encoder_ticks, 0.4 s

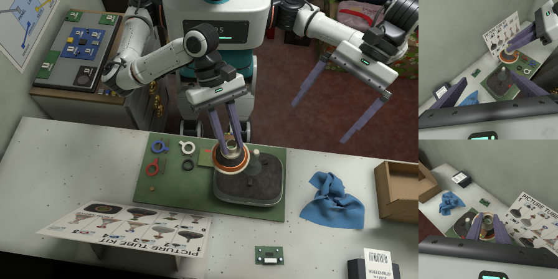R joints 95 6 -52 87 -120 101 43, 553 48 352, 58 29 -76, 44 -90 0, 30. L joints 95 51 -38 91 -84 103 1, 511 249 416, 49 -47 -73, -69 -72 0, 128. Torso joints 298. Base. Camera 866 11 1017, -44 -3 -90, -3 100 -1
3128,2115,1453,3036,679,3202,2532,30,3127,2629,1621,3083,1091,3221,2055,128,298,0,0,2048

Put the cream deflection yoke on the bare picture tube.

3196,1986,1379,2946,649,3202,2674,1,3129,2627,1621,3082,1091,3222,2056,128,297,0,0,2048
